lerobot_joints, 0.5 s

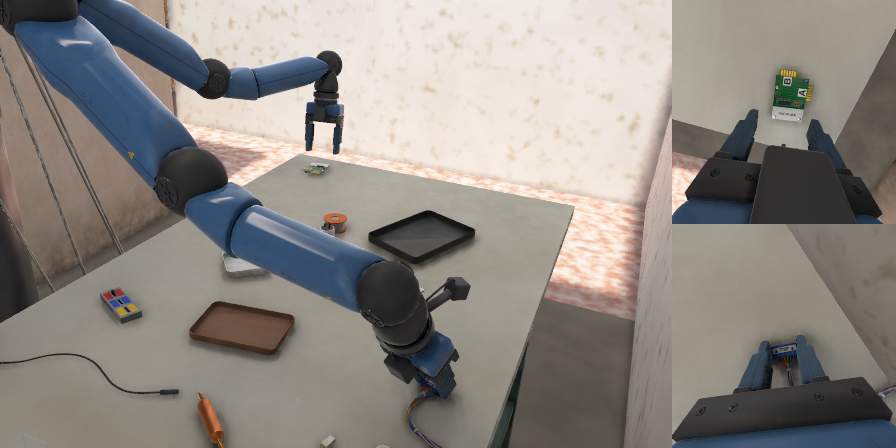R joints 49 49 36 31 -79 98, 580 -626 19, 46 24 -86, 47 -88 0, 34. L joints 11 47 52 7 -106 -134, 657 304 55, -9 -14 -99, -82 57 0, 69. Torso joints 620. Base. Camera 250 -1239 585, 25 87 -43, 96 -27 2
{"right_j1.pos": 49.4, "right_j2.pos": 49.2, "right_j3.pos": 35.9, "right_j4.pos": 30.8, "right_j5.pos": -79.1, "right_j6.pos": 98.3, "right_grip.pos": 36, "left_j1.pos": 11.3, "left_j2.pos": 46.8, "left_j3.pos": 52.1, "left_j4.pos": 7.3, "left_j5.pos": -105.8, "left_j6.pos": -134.3, "left_grip.pos": 73, "t1.pos": 620.0, "forward.pos": 0.0, "left.pos": 0.0, "turn_left.pos": 0.0}

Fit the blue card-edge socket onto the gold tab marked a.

{"right_j1.pos": 49.4, "right_j2.pos": 49.3, "right_j3.pos": 35.5, "right_j4.pos": 30.8, "right_j5.pos": -79.0, "right_j6.pos": 98.3, "right_grip.pos": 0, "left_j1.pos": 12.6, "left_j2.pos": 46.8, "left_j3.pos": 52.1, "left_j4.pos": 7.5, "left_j5.pos": -105.5, "left_j6.pos": -132.1, "left_grip.pos": 73, "t1.pos": 620.0, "forward.pos": 0.2, "left.pos": 0.1, "turn_left.pos": 0.0}
